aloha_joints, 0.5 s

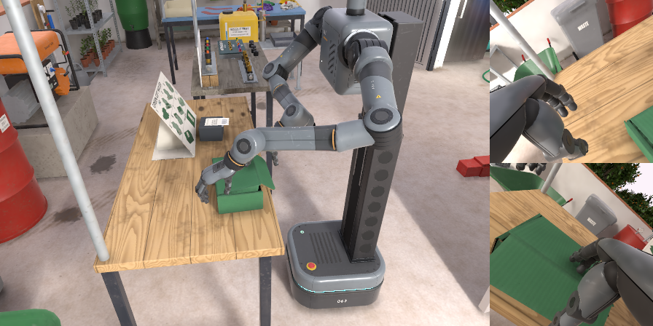R joints 48 10 -95 99 0 -91 104, 393 161 911, 15 2 -99, 98 8 15, 94, tips 17 -11 122, 29 104 124, 6 94 126, -18 105 121. L joints 4 72 -23 108 50 -44 41, 558 392 964, 1 -14 -99, -100 -8 0, 47, tips 17 -14 124, 26 -78 125, 6 -79 125, -15 -78 121. Torso joints 773. Base. Camera 495 1281 1655, -3 -83 -55, -100 6 -3
[0.068, 1.252, -0.397, 1.876, 0.870, -0.763, 0.714, 0.49, 0.017, -0.014, 0.124, 0.026, -0.078, 0.125, 0.006, -0.079, 0.125, -0.015, -0.078, 0.121, 0.841, 0.166, -1.657, 1.729, -0.004, -1.593, 1.821, 0.98, 0.017, -0.011, 0.122, 0.029, 0.104, 0.124, 0.006, 0.094, 0.126, -0.018, 0.105, 0.121, 0.773, 0.000, 0.000, 0.000]

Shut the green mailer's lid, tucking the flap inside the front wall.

[0.068, 1.249, -0.399, 1.874, 0.867, -0.761, 0.714, 0.49, 0.016, -0.014, 0.124, 0.026, -0.078, 0.125, 0.006, -0.078, 0.124, -0.016, -0.079, 0.121, 0.859, 0.138, -1.781, 1.661, -0.210, -1.638, 1.943, 1.00, 0.017, -0.011, 0.122, 0.029, 0.104, 0.124, 0.006, 0.105, 0.125, -0.018, 0.104, 0.121, 0.774, 0.000, 0.000, 0.000]
